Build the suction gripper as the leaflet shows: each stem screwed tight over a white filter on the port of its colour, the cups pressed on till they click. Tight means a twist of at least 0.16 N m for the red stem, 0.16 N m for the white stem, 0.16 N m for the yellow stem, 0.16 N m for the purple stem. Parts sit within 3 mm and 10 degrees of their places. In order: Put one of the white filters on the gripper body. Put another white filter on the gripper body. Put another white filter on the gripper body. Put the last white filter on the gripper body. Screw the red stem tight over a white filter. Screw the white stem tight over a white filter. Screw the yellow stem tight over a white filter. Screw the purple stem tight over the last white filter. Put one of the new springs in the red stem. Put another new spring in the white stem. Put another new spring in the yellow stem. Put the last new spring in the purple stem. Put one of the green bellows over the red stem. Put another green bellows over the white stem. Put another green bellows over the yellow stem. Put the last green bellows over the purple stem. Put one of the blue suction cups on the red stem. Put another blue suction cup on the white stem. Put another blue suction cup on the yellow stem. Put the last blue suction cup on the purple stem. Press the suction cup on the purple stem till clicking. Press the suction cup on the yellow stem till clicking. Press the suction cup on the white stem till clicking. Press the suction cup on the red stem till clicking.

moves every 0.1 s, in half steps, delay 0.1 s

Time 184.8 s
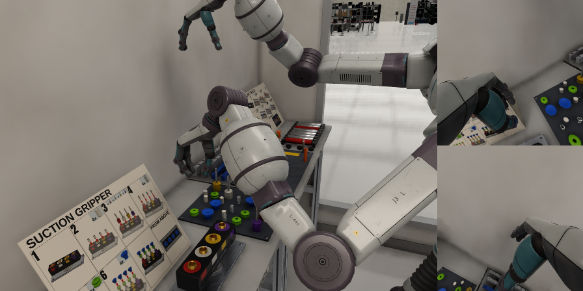C521 R486521557500600501409500541119t521486652i530630654m506630655e586546576 L484606482500600500593500464024t522465653i534420655m509420654e553616390

L507510613499498502500t500495499i500503499m500503499
L507510613t501481495i499509497m500509497
L507514613502498501500t500499500i500499500m501500500
L507522608502498501500m500497501
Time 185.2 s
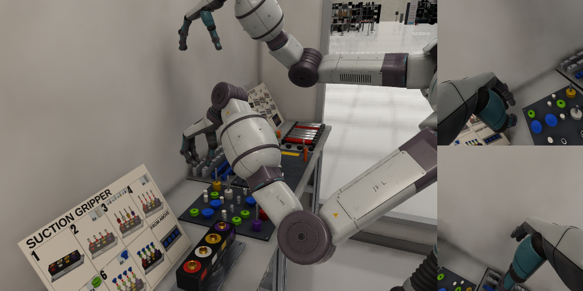C521 R486521557500600501409500541119t521486652i530630654m506630655e586546576 L485608509500600499594499465008t522455651i533427653m509426653e550616415

L507542599
L508562588m500498501
L505584567
L503598544502498501500e526530511
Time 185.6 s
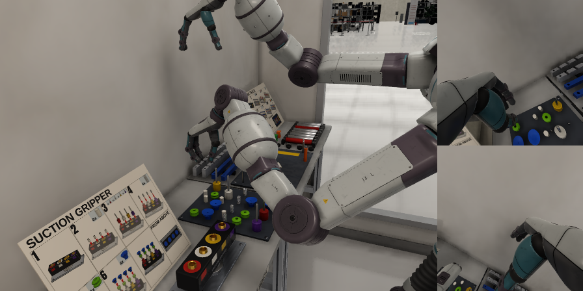C521 R486521558500600501409500541119t521486652i530630654m506630655e586546576 L487618530501600499594499466022t522463653i534421655m509421654e553619428

L502604519
L500594504
L499574497
L499550497
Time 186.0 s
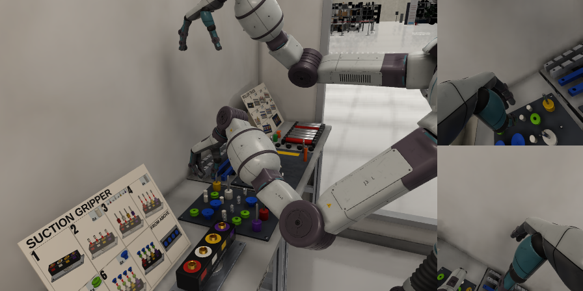C521 R486521557500600501409500541119t521486652i530630654m506630655e586546576 L487638534501600499594499467022t522463653i534421655m509421655e558625427

L501526498
L501510498
hold
hold
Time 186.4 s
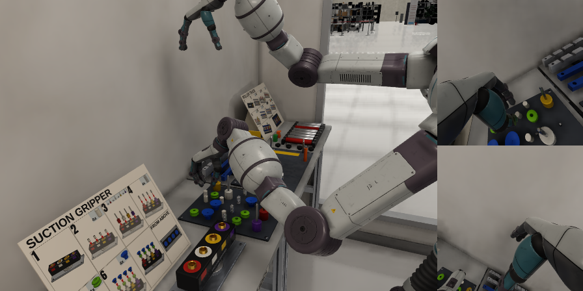C521 R486521558500600501409500541119t521486652i530630654m506630655e586546576 L487643534500600500594500467022t522463653i534421655m509421655e559626426

R500500500
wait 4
L498500499
hold
hold
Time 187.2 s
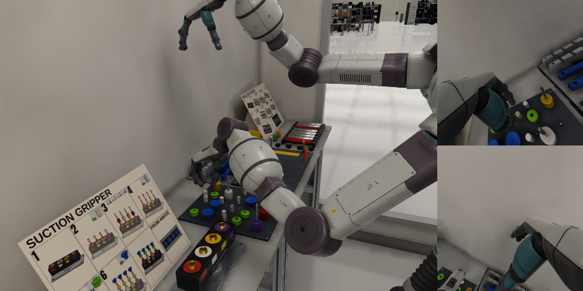C521 R486521558500600501409500541119t521486652i530630654m506630655e586546576 L487643533500600500594500467022t522463653i534421655m509421655e559626426

hold
L496514500
L491530500
L493538501
L495530502
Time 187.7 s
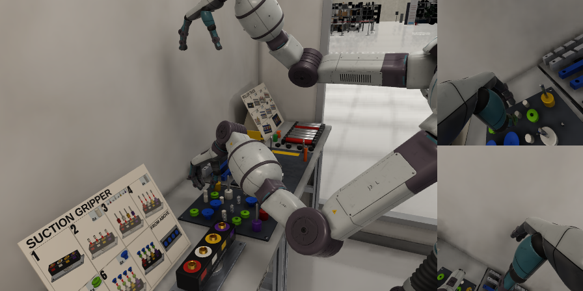C521 R486521558500600501409500541119t521486652i530630654m506630655e586546576 L486647533500600500594500467022t522463653i534421655m509421655e560627426

L497518501
hold
hold
hold
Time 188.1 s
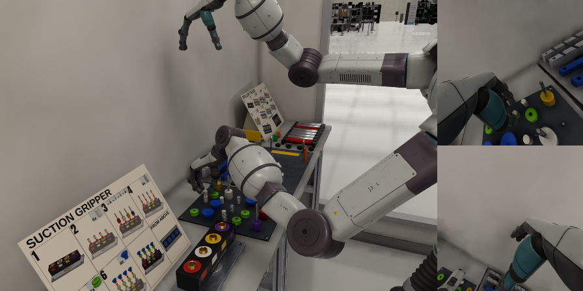C521 R486521558500600501409500541119t521486652i530630654m506630655e586546576 L485650534500600500594500467022t522463653i534421655m509421655e561628426

L500518500
L498536499
L499540497
L498528499
